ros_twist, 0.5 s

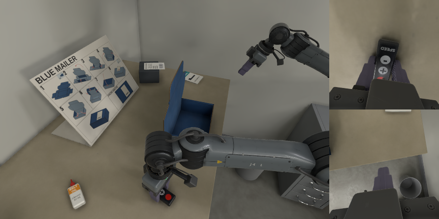R 406 -268 140, 42 -1 -91, 0 -100 1, 0. L 593 346 13, 0 0 -100, -28 -96 0, 37. Base. Camera 499 599 582, 24 -71 -66, -94 -33 2

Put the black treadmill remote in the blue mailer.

right_twist: {linear: {x: 0.000, y: 0.000, z: 0.000}, angular: {x: 0.00, y: 0.00, z: 0.00}}
right_gripper: {position: 0.000}
left_twist: {linear: {x: 0.000, y: 0.000, z: 0.053}, angular: {x: 0.00, y: 0.00, z: 0.00}}
left_gripper: {position: 0.034}
cmd_vel: {linear: {x: 0.000, y: 0.000}, angular: {z: 0.000}}
